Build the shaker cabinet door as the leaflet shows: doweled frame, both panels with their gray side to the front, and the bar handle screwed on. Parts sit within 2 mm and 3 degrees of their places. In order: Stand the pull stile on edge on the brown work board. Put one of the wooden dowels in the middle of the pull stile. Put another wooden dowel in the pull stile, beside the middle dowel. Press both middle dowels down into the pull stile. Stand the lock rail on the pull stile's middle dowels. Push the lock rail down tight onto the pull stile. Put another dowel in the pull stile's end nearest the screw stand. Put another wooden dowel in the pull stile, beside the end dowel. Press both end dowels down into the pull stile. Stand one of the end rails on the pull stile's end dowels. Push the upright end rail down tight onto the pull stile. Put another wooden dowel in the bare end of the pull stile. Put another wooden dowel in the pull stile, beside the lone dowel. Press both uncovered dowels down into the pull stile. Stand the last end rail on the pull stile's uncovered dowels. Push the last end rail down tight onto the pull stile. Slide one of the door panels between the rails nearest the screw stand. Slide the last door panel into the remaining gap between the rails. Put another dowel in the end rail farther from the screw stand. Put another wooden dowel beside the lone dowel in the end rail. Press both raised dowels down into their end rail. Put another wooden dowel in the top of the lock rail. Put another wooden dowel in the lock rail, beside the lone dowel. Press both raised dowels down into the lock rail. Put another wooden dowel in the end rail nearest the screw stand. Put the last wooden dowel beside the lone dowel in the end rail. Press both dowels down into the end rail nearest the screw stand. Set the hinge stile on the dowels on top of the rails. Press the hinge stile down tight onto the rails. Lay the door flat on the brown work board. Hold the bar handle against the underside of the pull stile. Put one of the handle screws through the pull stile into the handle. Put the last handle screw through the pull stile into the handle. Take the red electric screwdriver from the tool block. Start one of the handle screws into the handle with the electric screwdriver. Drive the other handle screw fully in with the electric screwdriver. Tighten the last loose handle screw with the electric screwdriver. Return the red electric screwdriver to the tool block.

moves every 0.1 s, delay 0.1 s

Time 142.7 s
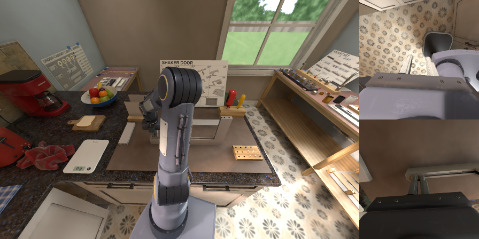C544 R464649367501600501600499496006e500538320 L420619170500600500530500596036e494549148 E427545

R500504500
hold
hold
hold
hold
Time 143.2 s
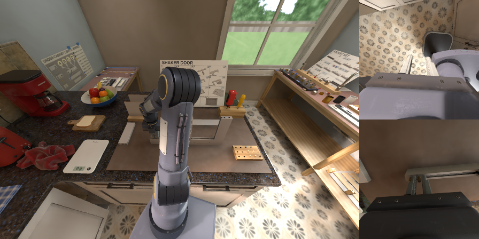C544 R464650366501600501600499496014e500539321 L420619170500600500530500596036e494549148 E427545

hold
R501492499
R500486499
R494487500500500501500
R490495500
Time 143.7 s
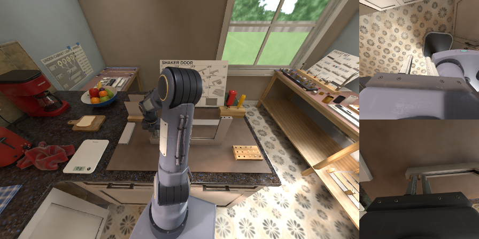C544 R464647366501600501600499496014e500538319 L420619170500600500530500596036e494549148 E427545

R492504500
R497510500
R500513500
R500516500
